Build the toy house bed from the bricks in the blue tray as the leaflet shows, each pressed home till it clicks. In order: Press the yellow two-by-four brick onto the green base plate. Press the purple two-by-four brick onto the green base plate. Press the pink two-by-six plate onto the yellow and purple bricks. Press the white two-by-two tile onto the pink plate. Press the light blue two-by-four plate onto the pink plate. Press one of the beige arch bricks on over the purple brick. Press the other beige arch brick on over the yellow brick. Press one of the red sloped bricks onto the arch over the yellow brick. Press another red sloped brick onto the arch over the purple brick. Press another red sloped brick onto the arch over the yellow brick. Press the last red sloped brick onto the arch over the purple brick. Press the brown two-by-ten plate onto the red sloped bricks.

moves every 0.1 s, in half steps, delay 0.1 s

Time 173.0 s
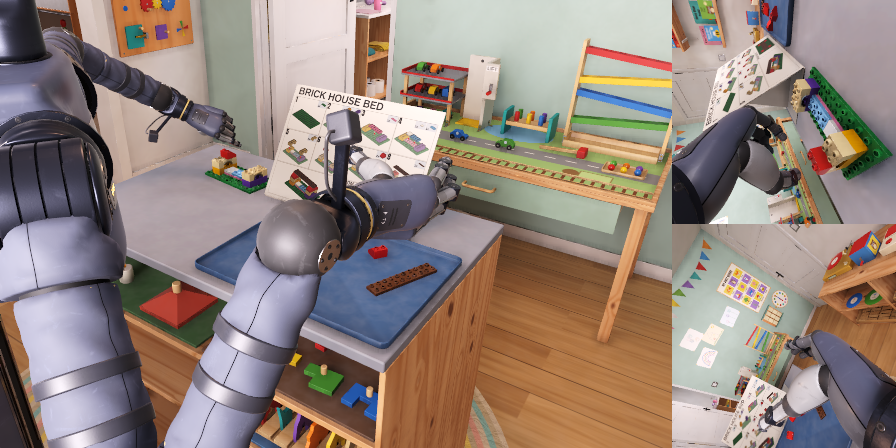C528 R519560406500497600598519501096t515488623i521606624m504606625r487607622l472604602e458622327 L430633621548565559421501561029t515484624i516423625m507457569r490457560l478459554e355558552

L588498401495474503500r500502504l500500502
L584500406495474503500r500501504l500500502
L564500426496480502500r500500502
L545500449497486500500r500500502
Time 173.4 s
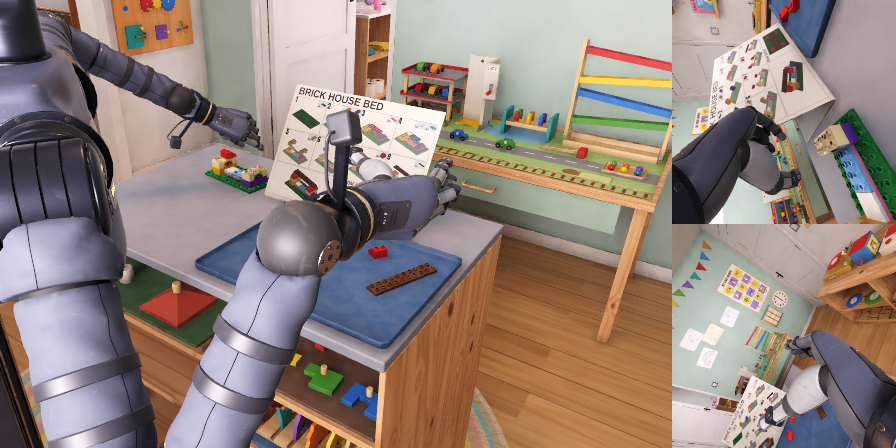C528 R519560406500497600598519501096t515488623i521606624m504606625r487607622l472604602e457622327 L447630601534568565411501545030t515484624i515423625m507457574r490460564l478460557e352552550

L538502461497490500500l501500501
L535502464499490502500
L539502460499488502500l501501501
L560504438497482500500
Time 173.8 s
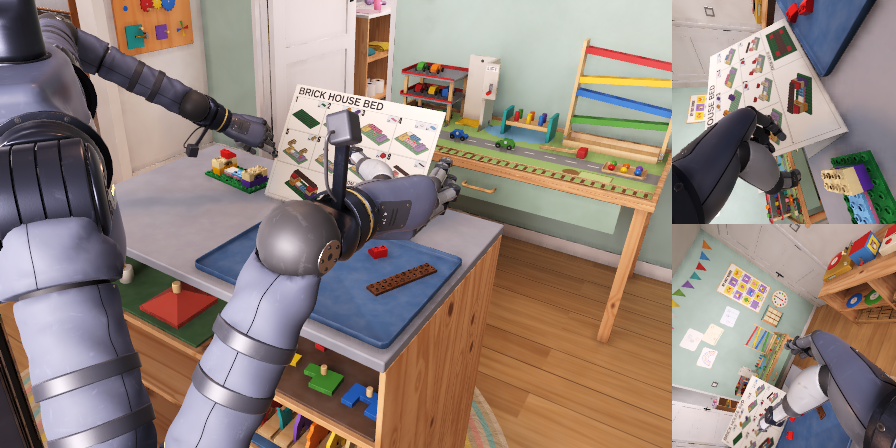C528 R519560406500497600598519501096t515488623i521606624m504606625r487607622l472604602e457622327 L456631591526569567407501536030t515484624i515423625m507457574r490460566l479460559e355554552

L576508415494478500500e533616504
L585510404493474502500e554650495
L585514404495472503500
L590510405496474502500
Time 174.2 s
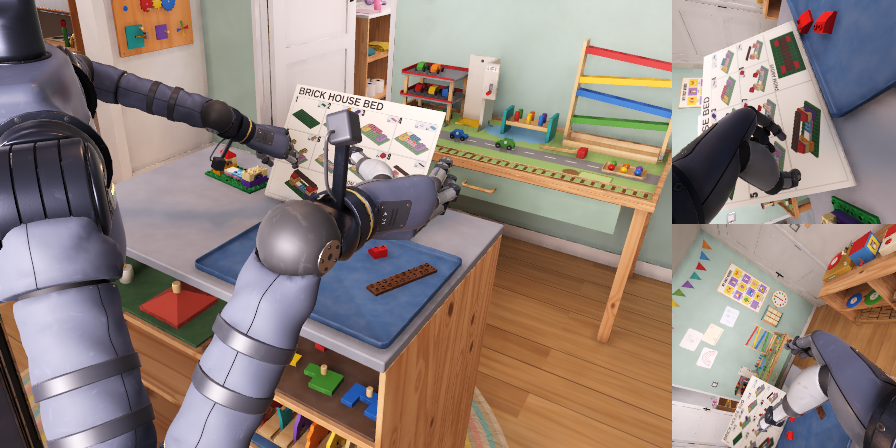C528 R519560406500497600598519501096t515488623i521606624m504606625r487607622l472604602e457622327 L471633574515573567402501520030t515484624i515423625m507457574r490460566l479461560e363577553

L587514406494474500500
L585514404494472500500
L587516403494472500500
L587516403494474500500
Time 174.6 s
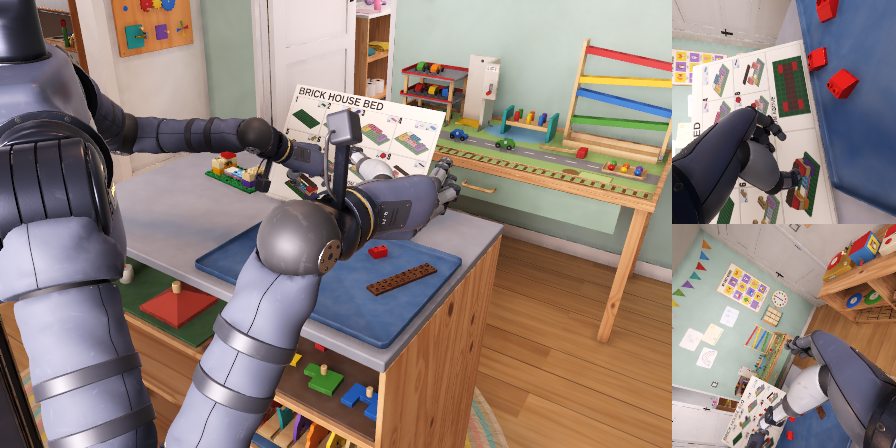C528 R519560406500497600598519501096t515488623i521606624m504606625r487607622l472604602e458622327 L489636553500576565400501500030t515484624i515423625m507457574r490460566l479461560e388606544

L585518404496474499500
L585518404496474499500e623528418
L584518406496474499500e619512414
L582518412496476499500
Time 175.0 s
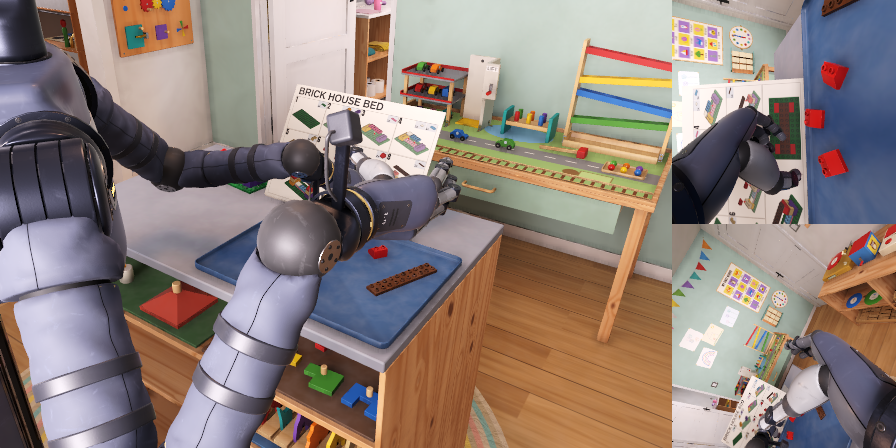C528 R519561406500497600598519501096t515488623i521606624m504606625r487607622l472604602e458622327 L508640532487578561402500479030t515484624i515423625m507457574r490460566l479461560e417617526

L574518418494478498500e594488419
L555512437497484497500e570482441
L535508461498490499500
L515506482498494499500
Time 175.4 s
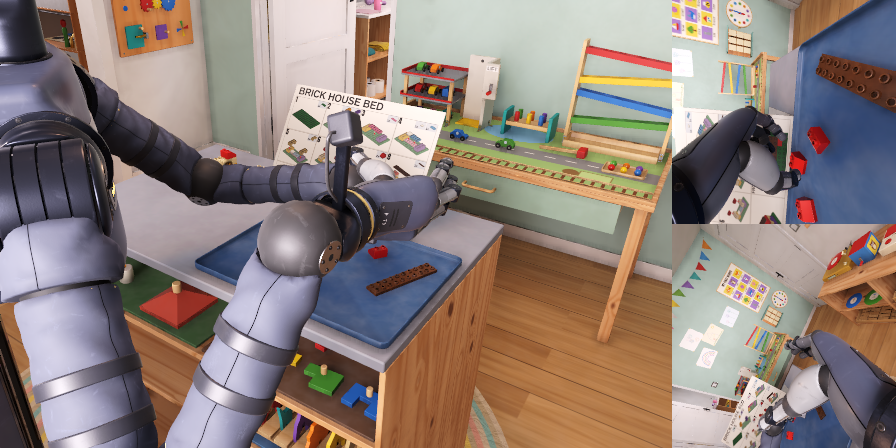C528 R519561406500497600598519501096t515488623i521606624m504606625r487607622l472604602e458622327 L523643515478580555407500463030t515484624i515423625m507457574r490460566l479461560e437615509

hold
L500500500
hold
L500502500
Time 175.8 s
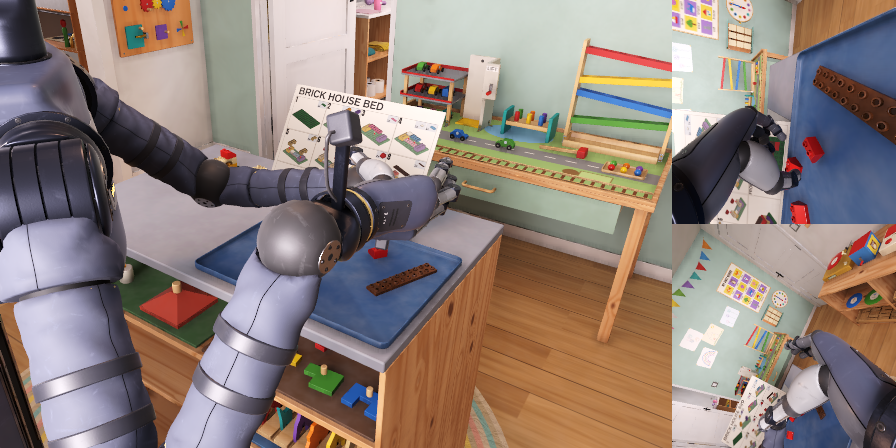C528 R519560406500497600598519501096t515488623i521606624m504606625r487607622l472604602e458623327 L525644512477581554408500461030t515484624i515423625m507457574r490460566l479461560e440614506

L500522500
L499542502498502499500
L499548502
L500542503
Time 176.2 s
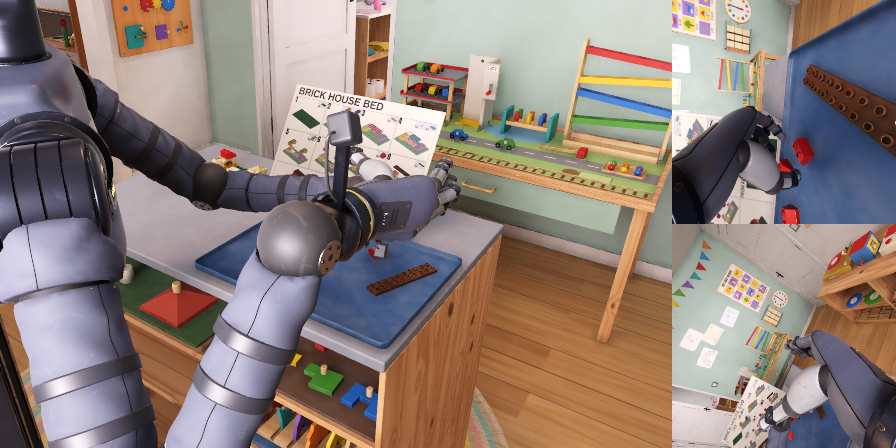C528 R519561406500497600598519501096t515488623i521606624m504606625r487607622l472604602e458623327 L525651513478581554408500461030t515484624i515423625m507457574r490460566l479461560e438616506

L501526498
hold
hold
hold
Lt500492500i500508500
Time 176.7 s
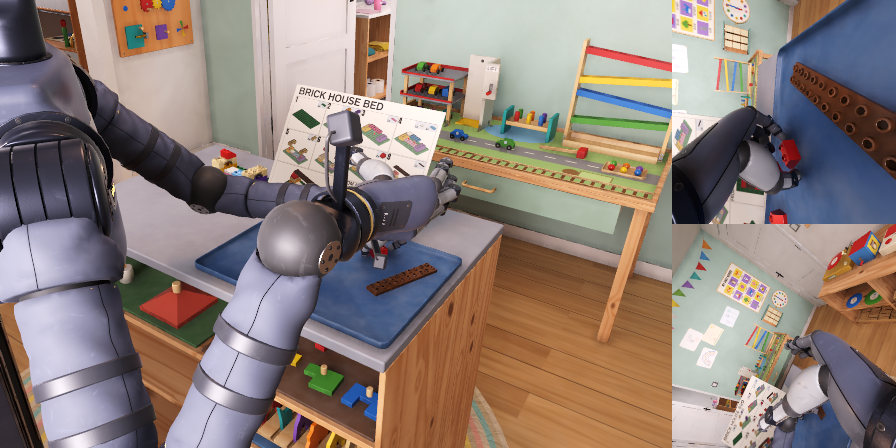C528 R519560406500497600598519501096t515488623i521606624m504606625r487607622l472604602e458623327 L525654512478581554408500462030t515484624i515423625m507457574r490460566l479461560e438617505

Lt500488500i500512500
Lt500488500i500512500
Lt500490500i501512500
Lt500498499i500504499
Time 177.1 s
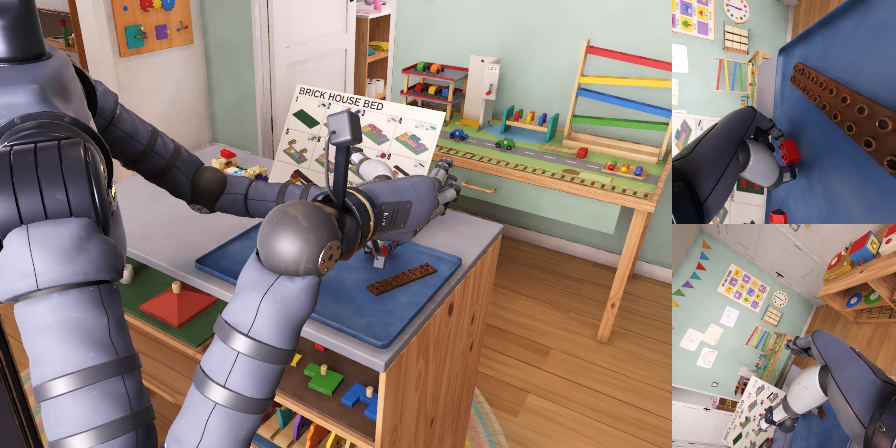C528 R519561406500497600598519501096t515488623i521606624m504606625r487607622l472604602e458623327 L525654512478581554408500462016t515475625i515432626m507457574r490460566l479461560e438617505

Lt501489497i502513496m500500498r500499498l500500498
Lt502480493i503521492m500500497r500500497
Lt503476493i504522492m500500497l501500497
L499492502t503475492i504523492m500500497r500500497
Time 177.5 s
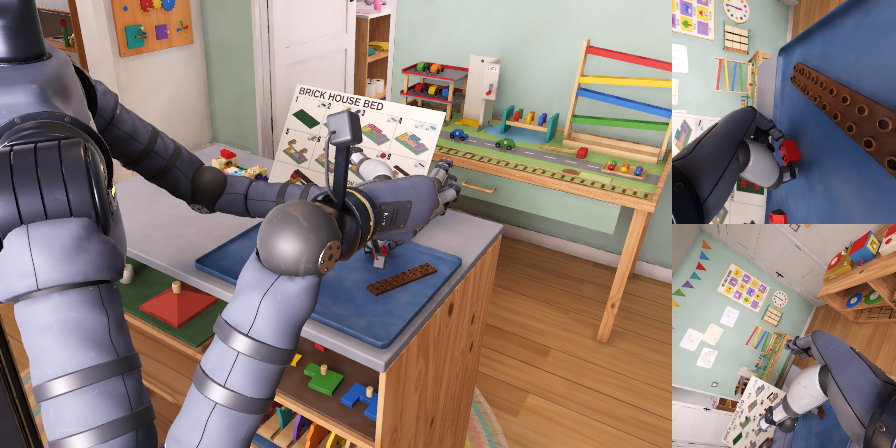C528 R519561406500497600598519501096t515488623i521606624m504606625r487607622l472604602e458623327 L525654512478581554408500462014t515475624i515434625m507457572r490460564l479461558e438617505

L499478502m500500497r500500497l501499497
L500468500t502475492m500500497r500500497
L501464498m500500497r500500497l500500498
L500472500i502524491m500500497r500499497l500500498
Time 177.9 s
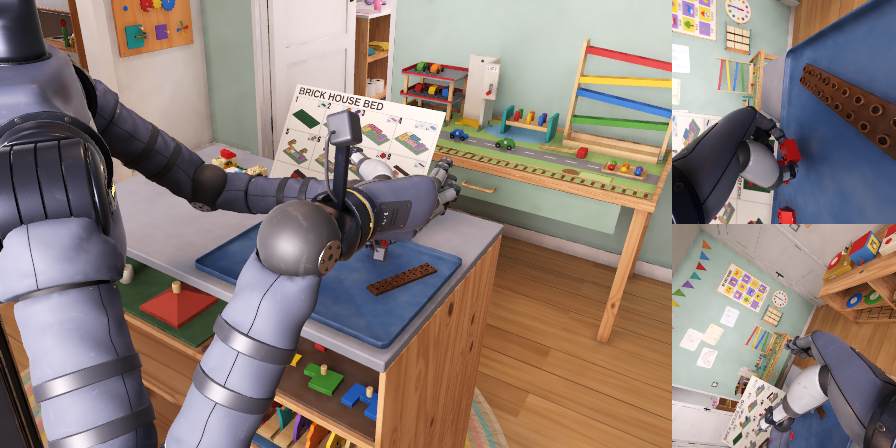C528 R519560406500497600598519501096t515488623i521606624m504606625r487607622l472604602e458623327 L525648512478581554408500462014t515474624i517434625m507457567r490460560l479460554e438616506

hold
Lt503476492m500500497r500499498l500499498
L500500500
hold
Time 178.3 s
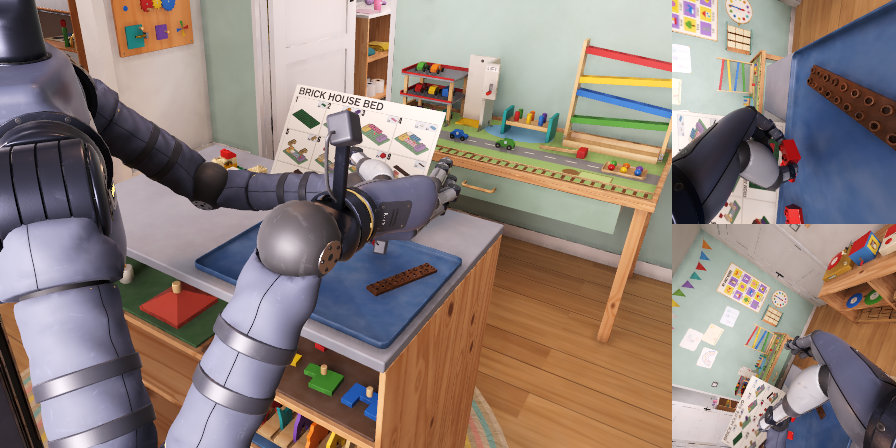C528 R519560406500497600598519501096t515488623i521606624m504606625r487607622l472604602e458623327 L525647513478581554408500462014t515474624i515434625m507456564r490459558l479460552e439615506

L492496504502502501500t503476493m500499499r499499499l500499499
L474492512502508501500
L450488529500514500500
L422482547498520499500t502475492i504523492r500499499e416512578
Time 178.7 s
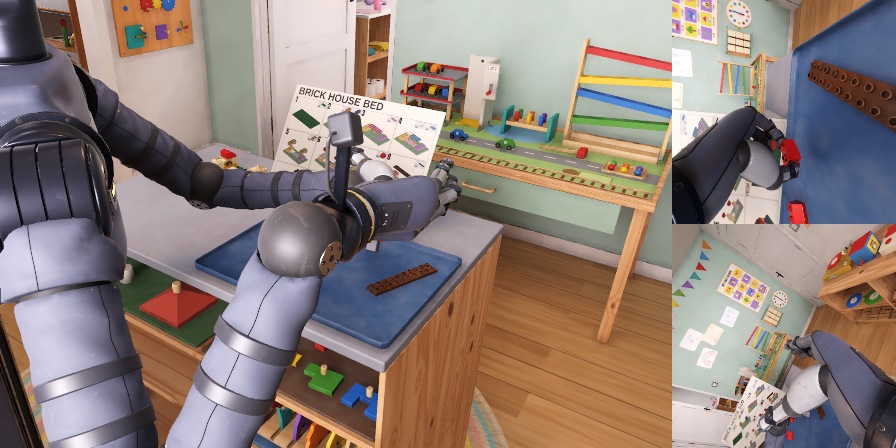C528 R519561406500497600598519501096t515488623i521606624m504606625r487607622l472604602e458623327 L522646514480581555406500466015t515475624i515434625m507456563r490458557l478459551e436616508

L403476560500526500500
L395474566499530502500
L394474570499532502500
L393474575500532500500
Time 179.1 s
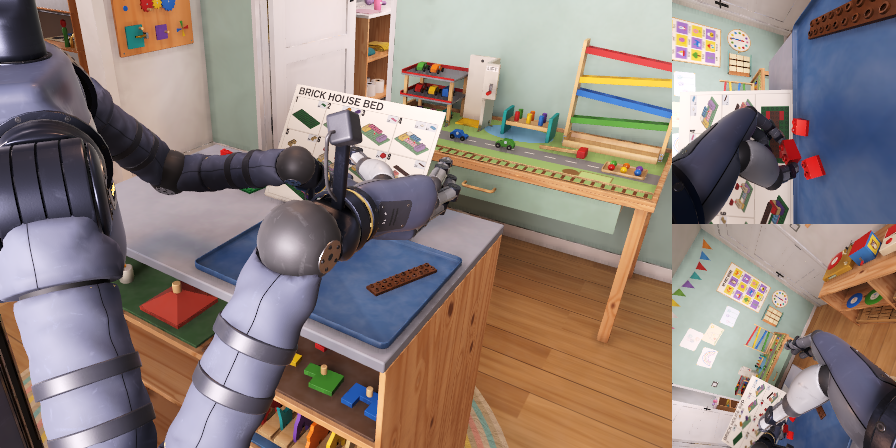C528 R519560406499497600598519501096t515488623i521606624m504606625r487607622l472604602e457622327 L501640528492581558401501485015t515475624i515434625m507456563r490458556l478459551e414617527

L395476579500532500500e350424588
L399476583500534500500
L404476589499534502500
L409478593499532502500
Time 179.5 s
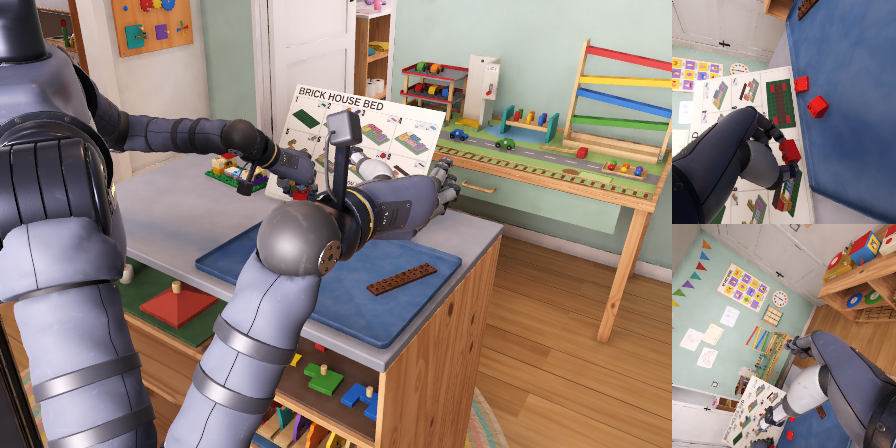C528 R519560406499497600598519501096t515488623i521606624m504606625r487607622l472604602e458623327 L477634548509581559401500514015t515475624i515434625m507456563r490458556l478459551e373594549

L417480600500532500500
L425484605500534500500
L442486597498530499500
L464490574498520499500
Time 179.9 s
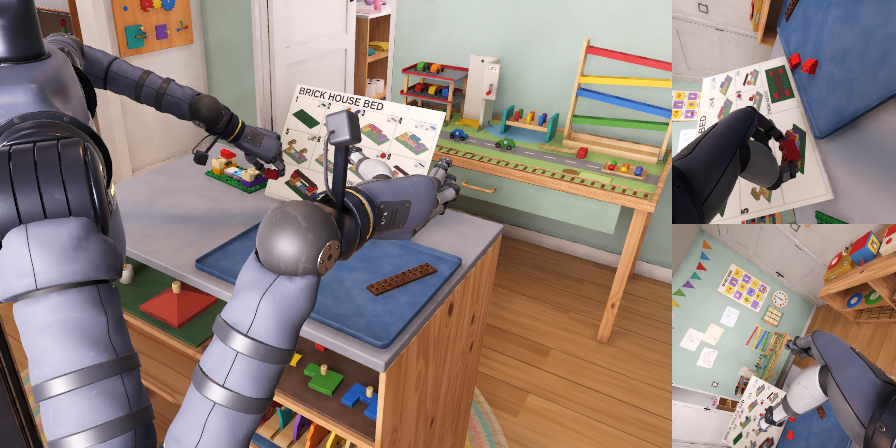C528 R519560406500497600598519501096t515488623i521606624m504606625r487607622l472604602e457623327 L462631566521580556407500536015t515475624i515434625m507456563r490458556l478459551e358563553

L478496554500512500500e511438499
L480498549500510500500e533426501
L483498548500510500500e564402501
L486496554500512500500e595398499
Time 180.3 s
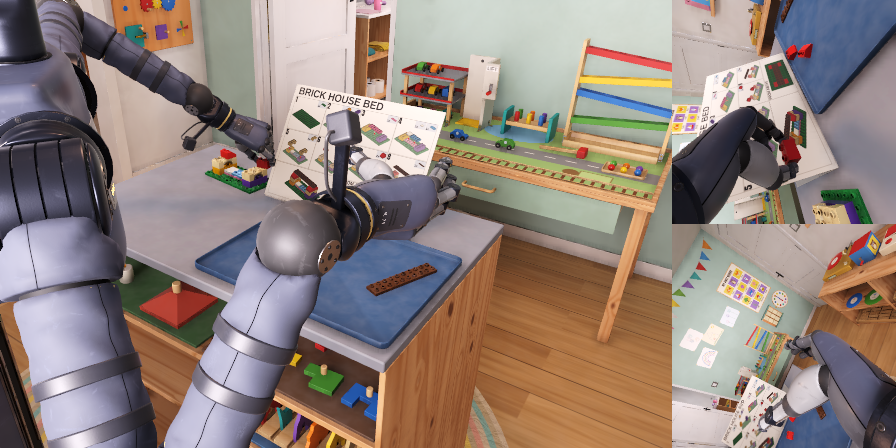C528 R519560406500497600598519501096t515488623i521606624m504606625r487607622l472604602e457622327 L457630580528581552411501546015t515475624i515434625m507456563r490458556l478459551e364539553

L480496577501520498500e608420496
L469500596498528499500
L466524597497526500500
L469554584499522502500
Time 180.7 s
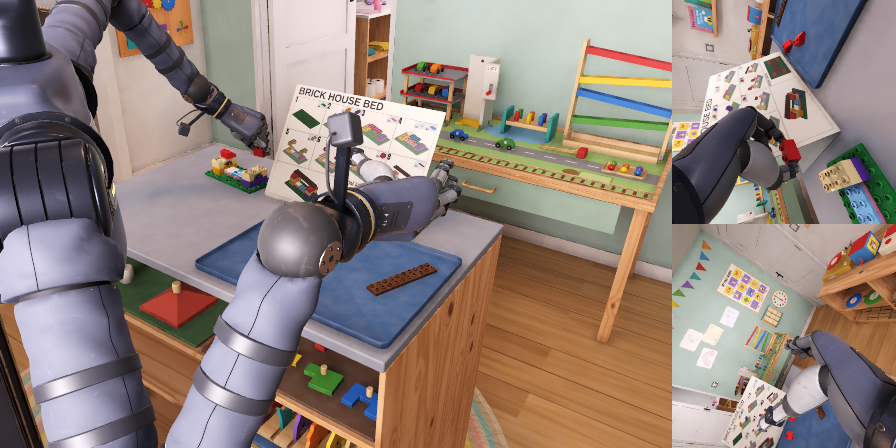C528 R519561406500497600598519501096t515488623i521606624m504606625r487607622l472604602e457623327 L452630596536580548419501559015t515475624i515434625m507456563r490458556l478459551e381529552

L478560554500514500500
L489550522
L496528505
hold
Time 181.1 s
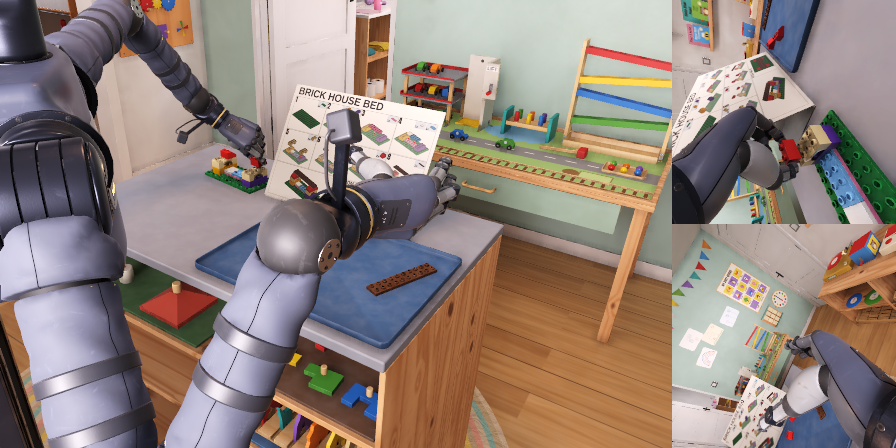C528 R519560406500497600598519501096t515488623i521606624m504606625r487607622l472604602e458622327 L449642606540581544425501566015t515475624i515434625m507456563r490458556l478459551e388544557

hold
hold
L498502499502502501500
L498502499502504501500
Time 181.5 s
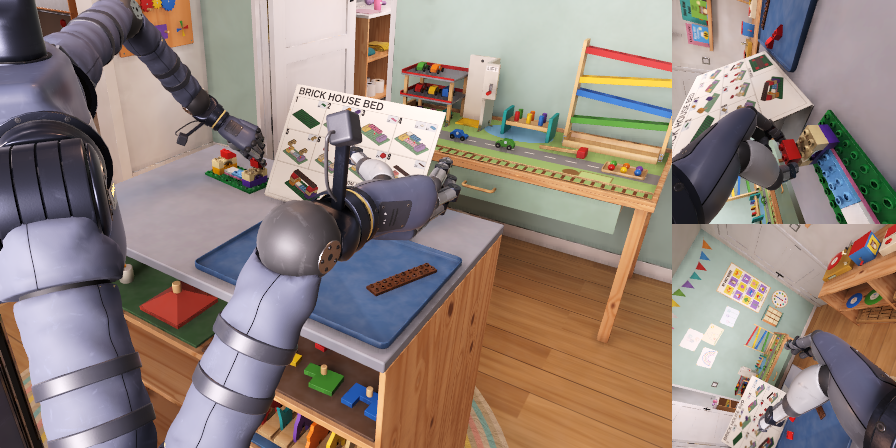C528 R519560406500497600598519501096t515488623i521606624m504606625r487607622l472604602e457622327 L449642606540580544425501566015t515475624i515434625m507456563r490458556l478459551e388543557

L500504500502504501500
L500508500
L500508500
L500506500
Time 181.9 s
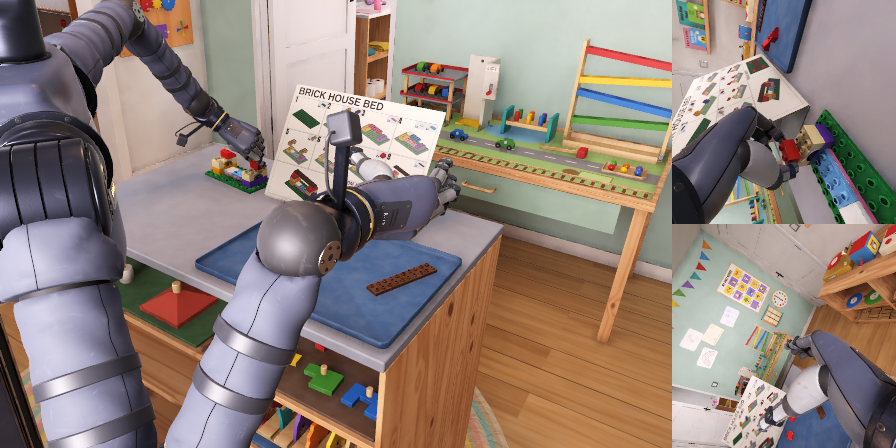C528 R519561406500497600598519501096t515488623i521606624m504606625r487607622l472604602e457622327 L449643606540580544426500568015t515475624i515434625m507456563r490458556l478459551e389544557

hold
L500504500
hold
Lt501476493m500499500
L500506500
L500512500
